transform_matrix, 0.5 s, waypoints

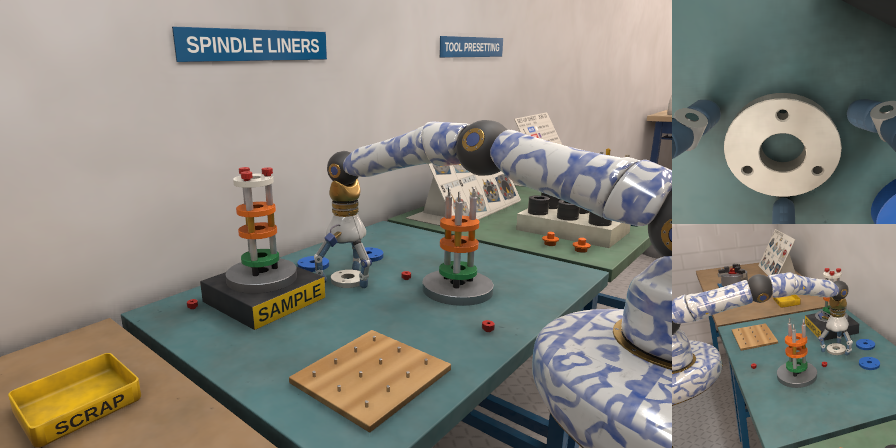R 705 19 835, 0 1 -100, 100 -8 0, 96, tips 0 -56 147, 48 28 147, -48 28 146. Base. Camera -78 755 1289, 71 -64 -29, -68 -73 -4
matrix: 0.080 0.997 -0.004 0.705 0.997 -0.080 0.006 0.019 0.005 -0.005 -1.000 0.835; gripper: 0.096; thumb: 0.000 -0.056 0.147; index: 0.048 0.028 0.147; middle: -0.048 0.028 0.146
base: 0.000 0.000 0.000

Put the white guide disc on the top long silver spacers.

matrix: 0.080 0.997 -0.003 0.706 0.997 -0.080 0.006 0.019 0.006 -0.004 -1.000 0.835; gripper: 0.084; thumb: 0.000 -0.050 0.147; index: 0.043 0.025 0.147; middle: -0.043 0.024 0.146
